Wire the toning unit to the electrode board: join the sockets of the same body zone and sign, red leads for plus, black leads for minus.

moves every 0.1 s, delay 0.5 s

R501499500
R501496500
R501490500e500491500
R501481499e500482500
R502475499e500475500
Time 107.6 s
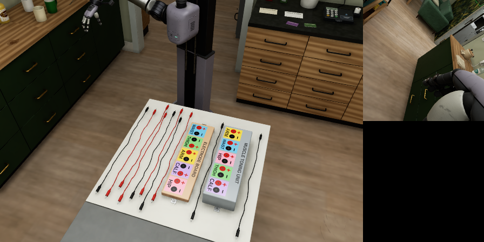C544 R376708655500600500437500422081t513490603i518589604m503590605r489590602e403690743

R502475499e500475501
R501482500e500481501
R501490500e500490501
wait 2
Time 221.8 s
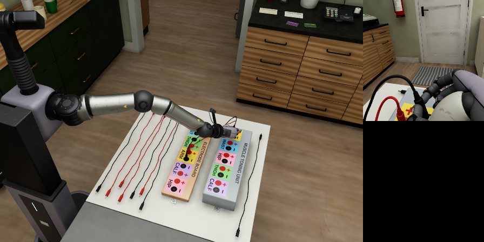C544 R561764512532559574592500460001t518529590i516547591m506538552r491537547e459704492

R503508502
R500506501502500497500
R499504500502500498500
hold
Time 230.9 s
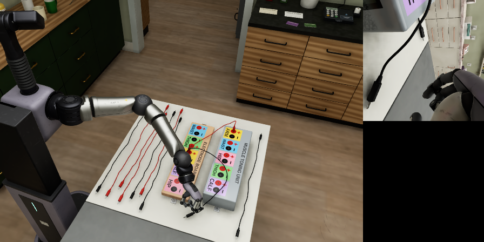C544 R507776412467581452583501445015t514520590i514559591m506537562r492534555e457717500

R500518504515507495500t500498501e503492476
R501517504510505496500e502496481
R501516505e501501488
R501514504e500505493
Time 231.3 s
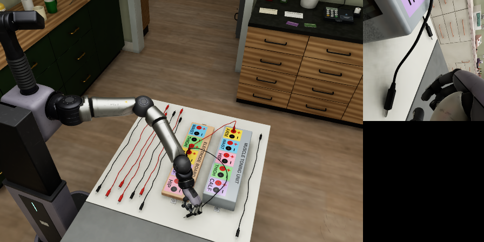C544 R507782413470591470579506438006t515526588i515553589m506537562r492534555e458713494

R500511504e500508497
hold
hold
hold
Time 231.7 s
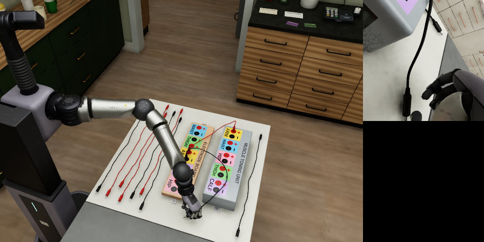C544 R507789414474596489574513434012t514522590i515556591m506537563r492534556e460711487

hold
Rt500504500i500496500
Rt500505500
Ri500496500
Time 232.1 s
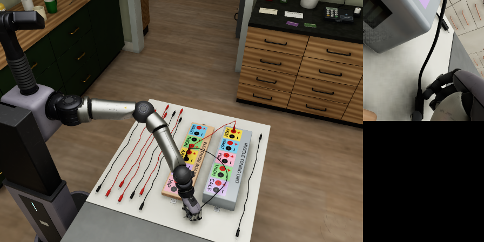C544 R508793415474596491573513433012t514522590i515556591m506537563r492534556e460713485

Ri500496501
Rt500502500i500496501
Ri501495500
Rt500498500i500499499
Rt501508495i502491494m500500498r500500498
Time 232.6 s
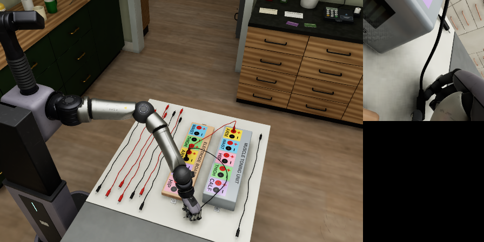C544 R508793415474596491573513433008t515525591i515554591m506537563r492534556e460713485

Rt503518489i504483488m500500497
Rt504524484i505479484r500500497
Ri505480485m500500497
Rt503525482i505479484r500500498
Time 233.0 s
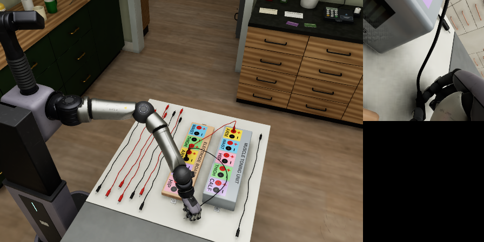C544 R508793415474596491573513433004t515527591i515550592m506537563r492534556e460713485

Rm500500497r500500498
Rt501523483i505479484r500500498
hold
Rt502522484m500500498r500500498
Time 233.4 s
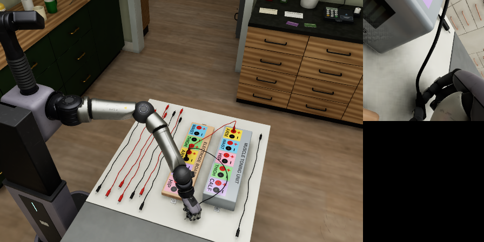C544 R508793415474596491573513433002t515527590i516547590m506537560r492534554e460713485

hold
hold
Ri505478483m500500498r500501498
hold
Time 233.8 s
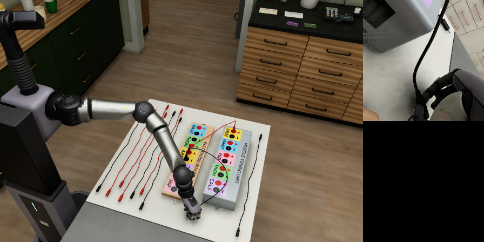C544 R508793415474596491573513433000t516530589i516547591m506537557r492534551e460713485

R499495501
R499487501
R499474502m500501499r500501499
R499459502
R501447506501500498500
R502439511502499497500e497473520
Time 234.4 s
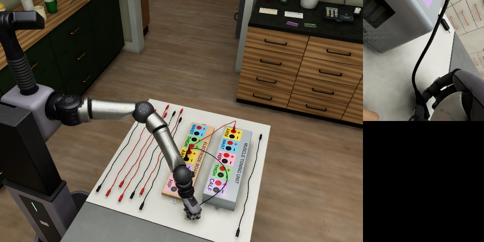C544 R508793415474596491573513433000t516530589i516547591m506537554r492535548e460713485

R506438521505499496500e496472521
R509442531507498494500e493471525
R512449541509498493500e492473525
R515458550511498491500
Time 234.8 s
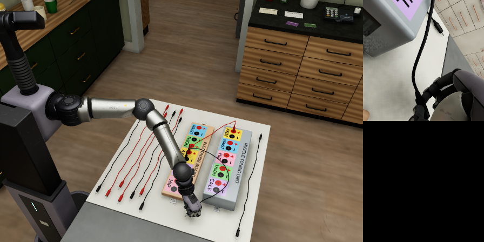C544 R508787416474596491573513433000t516530589i516547591m506538553r492536547e460710488

R517467556512497491500
R518474559513497490500
R519480560513497489500
R519484561514497488500
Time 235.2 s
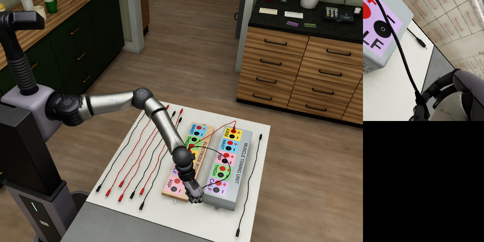C544 R510768421478598495575513435000t516530589i516547591m506538553r492536547e458701495

R519488561515496488500
R519490562515496488500
R519492561515496488500
R520493561515496488500e489484510
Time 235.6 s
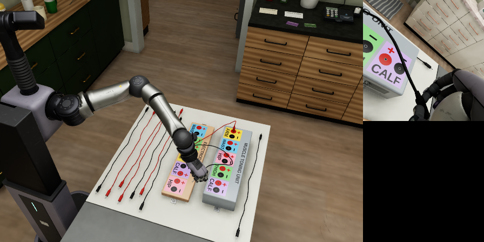C544 R515756439488599507578514439000t516530589i516547591m506538553r492536547e455693504

R519494562516496488500e490485508
R519493561516496487500e491488507
R519493561516496487500
R520493561515497487500
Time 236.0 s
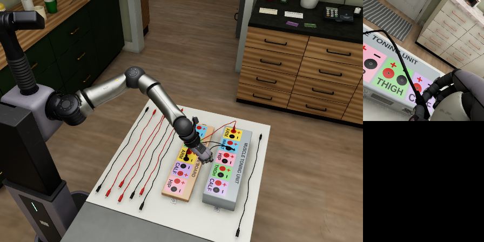C544 R522752459501597523582512444000t516530589i516547591m506538553r492536547e450688511

R522494561515496488500
R525494561514497489500
R531494557514497489500
R538494550514497489500
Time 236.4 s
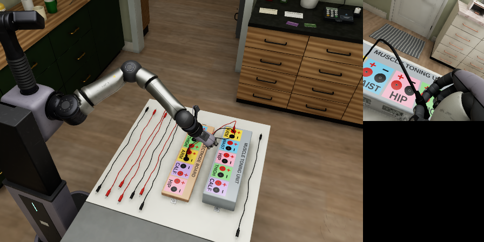C544 R529750479512591539586510450000t516530589i516547591m506538553r492536547e447683515

R545502535513497490500
R549514517512497491500e528543469
R543528502510498492500
R532537495508498493500
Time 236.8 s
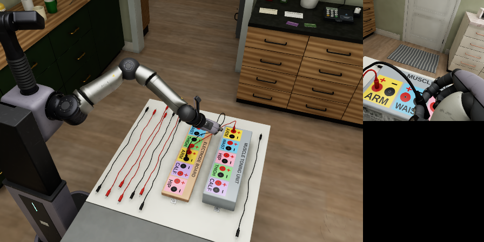C544 R537748500522581555589506455000t516530589i516547591m506538553r492536547e445682517

R519538493506499494500
R510532494
R505523495
hold
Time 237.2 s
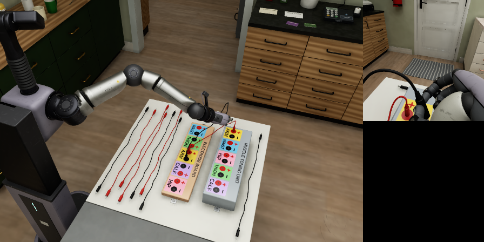C544 R551748514528569566591503459000t516530589i516547591m506538553r492536547e451690512

hold
R499501499
hold
hold
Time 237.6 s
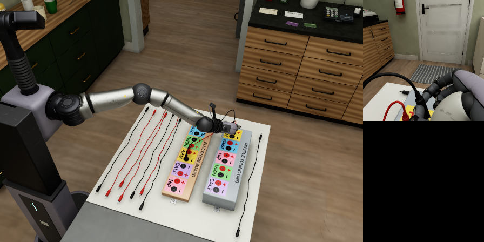C544 R560760513531562572592500461000t516530589i516547591m506538553r492536547e457705502

hold
hold
hold
hold
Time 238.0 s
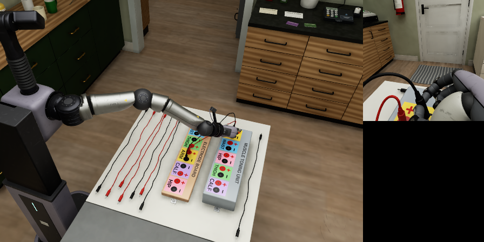C544 R561764512531562572592500460000t516530589i516547591m506538553r492536547e457708500

hold
hold
hold
hold
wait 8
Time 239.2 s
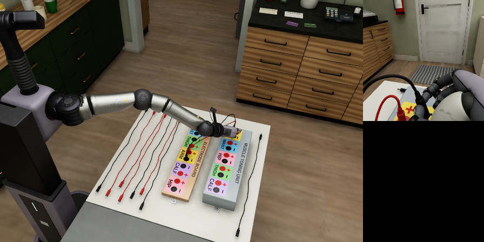C544 R561764512531562572592500460000t516530589i516547591m506538553r492536547e457709500

R499500500
R501504503501500499500
R504508505
R505510507501500499500
R505510506501500499500
R503509503
R500507501501500499500
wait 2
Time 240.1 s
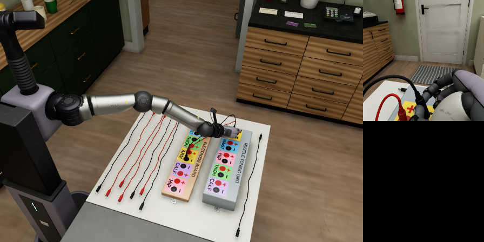C544 R562766513532561573592500460000t516530589i516547591m506538553r492536547e458711499

hold
hold
hold
hold
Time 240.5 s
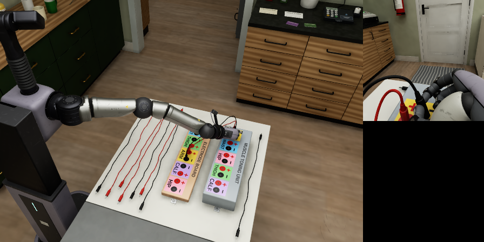C544 R563769515532560573592499460000t516530589i516547591m506538553r492536547e458717496

R498499499
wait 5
R498499500
R498500501
R498501501
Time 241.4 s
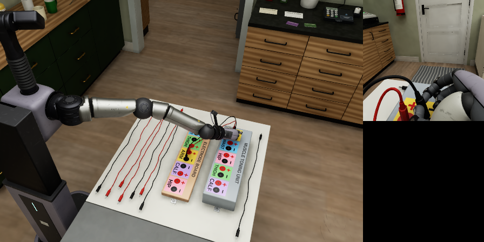C544 R563769514532560573592499460000t516530589i516547591m506538553r492536547e458717496

R498502500
R497503499
R497504498
R496502498501500498500
R496501498503500496500
R496500498505500494500
R496499498506500493500
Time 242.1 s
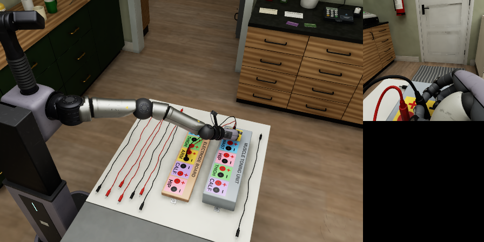C544 R563770515532560573592499460000t516530589i516547591m506538553r492536547e458718496

R496499497507500492500t502522485i505478482
R496499497507500491500
R495499496507500490500
R495499496507500490500
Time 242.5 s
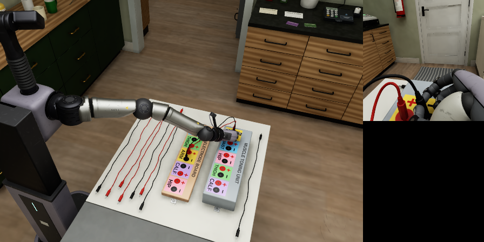C544 R562771514534558575592498460000t516530589i516547591m506538553r492536547e458718496

R496499496506500493500
hold
hold
hold
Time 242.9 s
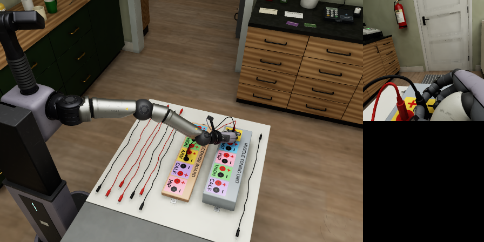C544 R562771514538549579591492460000t515530590i516547591m506538553r492536547e458719496

hold
hold
hold
R499500500
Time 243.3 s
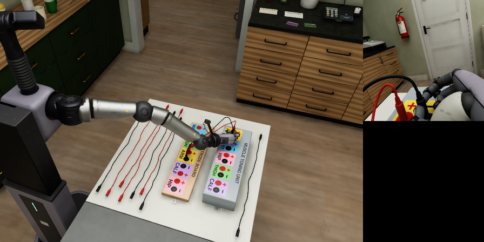C544 R561771513541541581591488460000t515530590i516547591m506538553r492536547e457721495

hold
R498501499
hold
hold
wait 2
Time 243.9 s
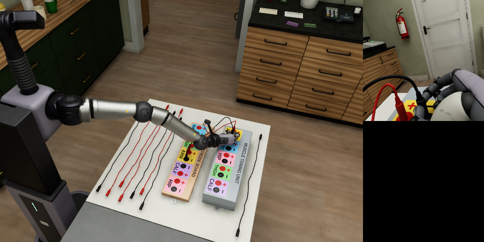C544 R561771513542541581591488460000t515530590i516547591m506538553r492536547e457721494

R499500499498500496500
R499501499496500493500
R499503499496500491500
R499504499496501492500
R499505499497501494500
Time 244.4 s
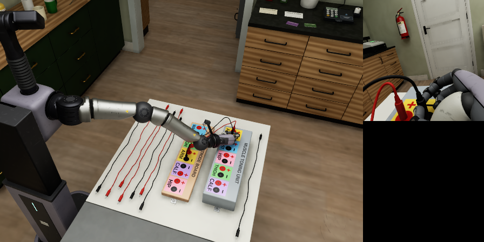C544 R561771513541541581591488460000t515530590i516547591m506538553r492536547e457721494

R499505500498500496500
R499507500
R499509499
R499509499
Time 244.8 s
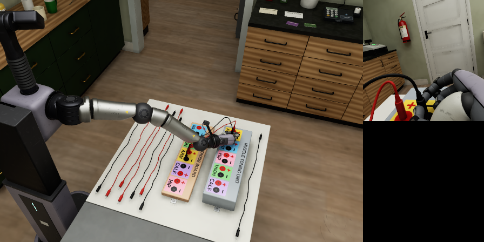C544 R561771513544540580590482460000t515530590i516547591m506538553r492536547e457723494

hold
hold
hold
hold
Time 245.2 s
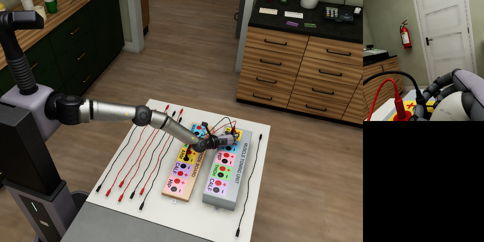C544 R561772513546539579589476460000t516530590i516548591m506538553r492536547e456726493

R498501500
R498496500500500500500t499517490i504481487
R498495500t499506497i501493496
Rt500499500i500501500
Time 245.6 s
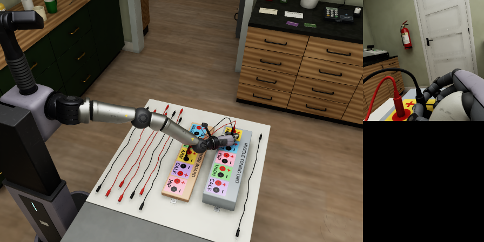C544 R561773513546539580589475461000t518530589i516548591m506538553r491536547e456728492

Rt500498500i500502500
Rt500497500i500502500
Rt500496499i500503499
Rt499495500i500505499m500499504r500499504
Rt498497500i499505499m500498506r500498505
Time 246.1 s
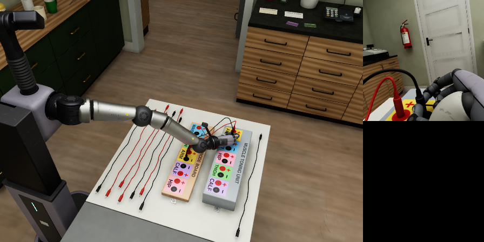C544 R561772512546540579589476461001t517530590i515548592m506538553r492536547e457725493

Rt498499501i499502500m500499507r500498506
R498495500503501503500m500500505r500499505
R498492499506502507500m499500504
R498489499509503511500t499500500r500500502
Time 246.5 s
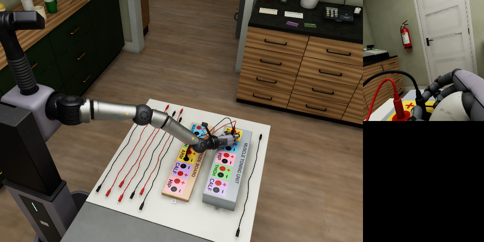C544 R561772512546540579589476461006t517526590i515551592m506538553r492536547e457724494

R499489499511503513500
R499489499511503512500
R499490499509502510500
R498492499
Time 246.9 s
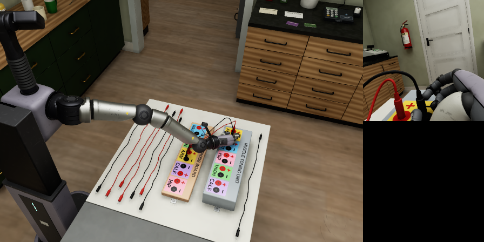C544 R561772512546539580589476460009t515524590i514555591m506536560r492534553e457724494

R498495500503501503500
hold
hold
hold
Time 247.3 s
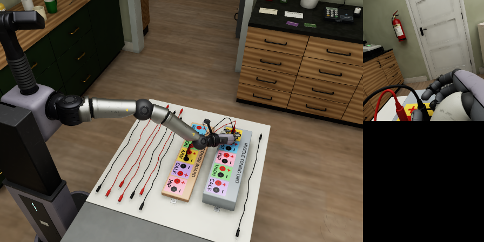C544 R561768512544536582589492456009t515524590i514555591m505536562r492534555e458718495

R500498501
R501497502t500504500i500496500
Rt500505500i501495500
Rt500504500i501495500
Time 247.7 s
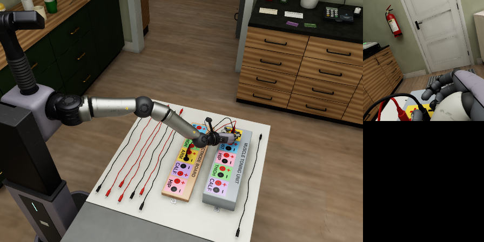C544 R561767512543534583589500454009t515524590i514555591m505536562r492534555e458715495

Ri501495500
Rt500501500
Rt500501500
Rt500503500
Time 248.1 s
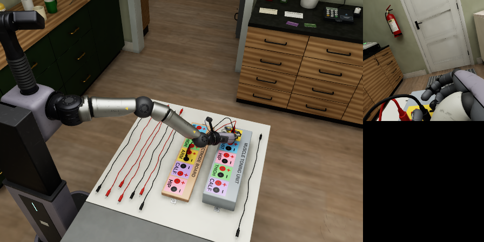C544 R561766513543534584589500454007t514526590i515553592m505536562r492534555e458715495

Rt500501499i500497499
Rt501506497i501493496m500501498r500500498
R498501500t501511494i502487493m501500497
R498502499t500501501i500502501m500500501r500500501
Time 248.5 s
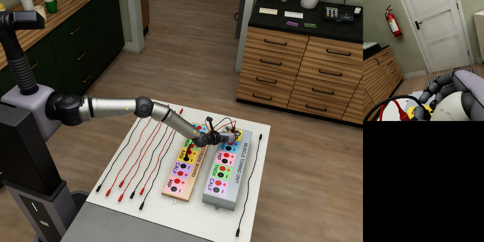C544 R561766513543534584589500454001t515529590i516548592m505536562r492534555e458715495

R498503499i499504502m500500502
R499504498i499505502
R499506499500500501500t499500501i499503501
R500505500
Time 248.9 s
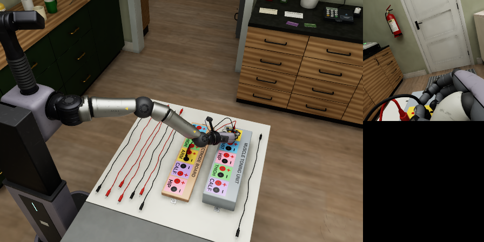C544 R561766513543534584589500454000t515532589i516545590m505536561r492534554e458715495

R499504500i500499500
R499504499
R500504499
R500505499t499501499i500498499
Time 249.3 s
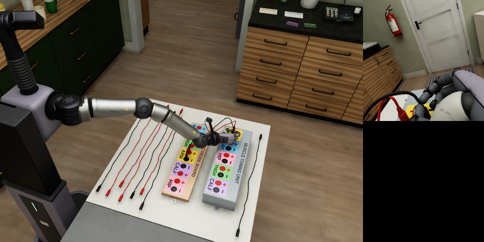C544 R561768512543534584589500454000t515531591i516548592m505536562r492534556e458716495

R500506500
R500507500t497502499
R500508501
R499507501
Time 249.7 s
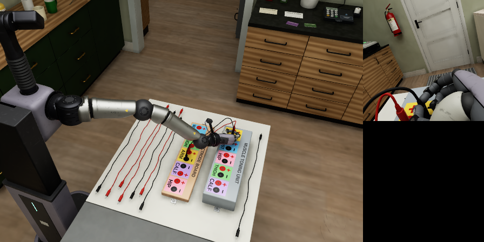C544 R561769512543534584589500454000t515531591i515549592m505537562r492534556e458718494

R499507500t496503499i500498499
R499507500t497502499
R500508499t498506497i501493497m500500499r500500498
R502505499t501512493i502489494m500500497
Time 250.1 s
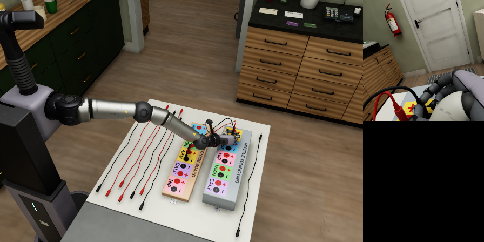C544 R561770512543534584589500454000t516530591i515548592m505537562r492534556e458720493

R502505500t502517490i503486491r500500497
R502505501i503487492m500500497
Rt502516491m500500497r500500498
R501505501r500500498
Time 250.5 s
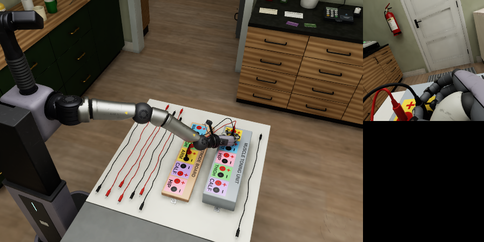C544 R561771512543534584589500454001t515529591i515549592m505537562r491533555e458721493

Rt502517490m500500497r501500498
hold
Rt502518490i503487492m500500498r501501498
Rm500500498
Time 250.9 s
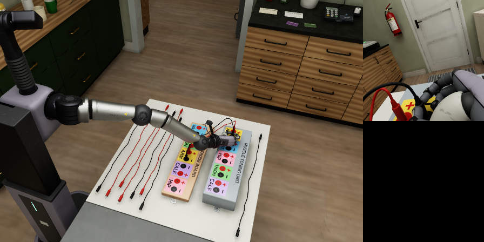C544 R561771512543534583589500454001t515529591i515547591m505537559r491534552e457723492

R500503501t500510495i501493496m500500499r500500499
R499500500500500500500t499500500i500499500m500500501r500499501
R499499500t500498500i500501500
Rt500498500i499503500
R497494497t500497500i499504500
R494484492t499496500i499506500m500500502r500500502e502477508
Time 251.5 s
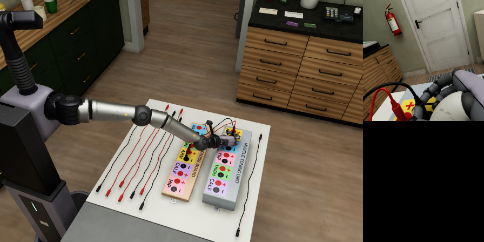C544 R562771512543534583589499454001t516528591i515547591m505537554r492535550e457724492

R491469487500500500500i499505500m500500504e503461512
R488453485498499501500t499500499m500500505r500500503
R482446492496499502500m500500504r500500503
R472449506494500503500m500500503
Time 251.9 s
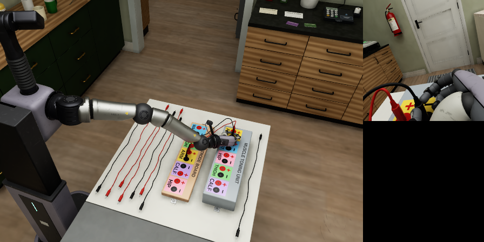C544 R562771512543535583589499454005t516525591i515549592m505537555r491533551e458722492

R462461522492500504500t500501500e478442544
R455477536490500505500
R452491545488500506500
R451501549486500506500
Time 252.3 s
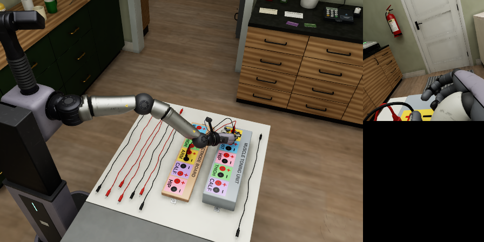C544 R559762508542536583589499455011t515522591i514555592m505536560r492533553e458711496

R451505551485499507500e459480549
R451506551485499507500e457484546
R451507551485499508500e454486542
R451508550485499508500
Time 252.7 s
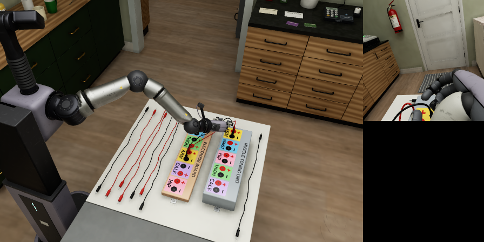C544 R548751515540545579589500455010t515524590i514555592m505536562r491533555e453691508

R451511549485499508500
R452516548485499508500
R454523547485499507500
R457531545486499507500
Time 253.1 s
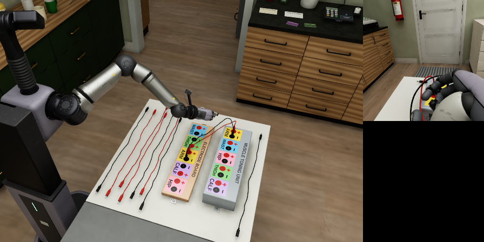C544 R532753531536561571589499455009t515524591i514555592m505536562r491533555e440684524

R459538542487499507500
R462543539488499506500
R465545534489500505500
R470545529491500504500
